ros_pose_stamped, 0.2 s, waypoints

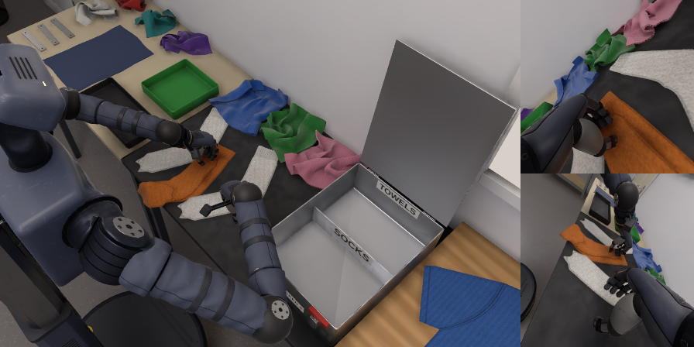R 423 -112 904, 0 0 -100, 36 93 0, 53, tips 15 13 124, 21 81 125, 4 81 125, -12 81 122, -27 82 109. L 525 142 819, 0 0 -100, -100 2 0, 20, tips 15 -29 124, 21 -64 125, 4 -64 125, -12 -65 122, -27 -66 109. Base. Camera -26 -738 2062, 41 46 -79, 73 -68 -1
right_pose: {position: {x: 0.4226, y: -0.1118, z: 0.9035}, orientation: {x: 0.184, y: 0.983, z: 0.000, w: 0.002}}
right_gripper: {position: 0.0526}
right_thumb: {thumb_x: 0.0151, thumb_y: 0.0130, thumb_z: 0.1243}
right_index: {index_x: 0.0213, index_y: 0.0806, index_z: 0.1251}
right_middle: {middle_x: 0.0042, middle_y: 0.0806, middle_z: 0.1249}
right_ring: {ring_x: -0.0124, ring_y: 0.0806, ring_z: 0.1218}
right_little: {little_x: -0.0272, little_y: 0.0824, little_z: 0.1087}
left_pose: {position: {x: 0.5252, y: 0.1416, z: 0.8185}, orientation: {x: 0.702, y: -0.712, z: 0.000, w: 0.002}}
left_gripper: {position: 0.0202}
left_thumb: {thumb_x: 0.0149, thumb_y: -0.0290, thumb_z: 0.1244}
left_index: {index_x: 0.0208, index_y: -0.0642, index_z: 0.1250}
left_middle: {middle_x: 0.0040, middle_y: -0.0643, middle_z: 0.1249}
left_ring: {ring_x: -0.0124, ring_y: -0.0648, ring_z: 0.1218}
left_little: {little_x: -0.0272, little_y: -0.0665, little_z: 0.1091}
base: {forward: 0.0000, left: 0.0000, turn_left: 0.000}

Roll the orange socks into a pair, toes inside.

right_pose: {position: {x: 0.4225, y: -0.1115, z: 0.9040}, orientation: {x: 0.184, y: 0.983, z: 0.000, w: 0.002}}
right_gripper: {position: 0.0525}
right_thumb: {thumb_x: 0.0152, thumb_y: 0.0131, thumb_z: 0.1243}
right_index: {index_x: 0.0213, index_y: 0.0807, index_z: 0.1251}
right_middle: {middle_x: 0.0043, middle_y: 0.0799, middle_z: 0.1249}
right_ring: {ring_x: -0.0124, ring_y: 0.0810, ring_z: 0.1211}
right_little: {little_x: -0.0271, little_y: 0.0818, little_z: 0.1092}
left_pose: {position: {x: 0.5403, y: 0.1405, z: 0.8184}, orientation: {x: 0.702, y: -0.712, z: 0.001, w: 0.001}}
left_thumb: {thumb_x: 0.0150, thumb_y: -0.0290, thumb_z: 0.1244}
left_index: {index_x: 0.0206, index_y: -0.0637, index_z: 0.1251}
left_middle: {middle_x: 0.0039, middle_y: -0.0645, middle_z: 0.1250}
left_little: {little_x: -0.0271, little_y: -0.0665, little_z: 0.1091}
base: {forward: 0.0000, left: 0.0000, turn_left: 0.001}
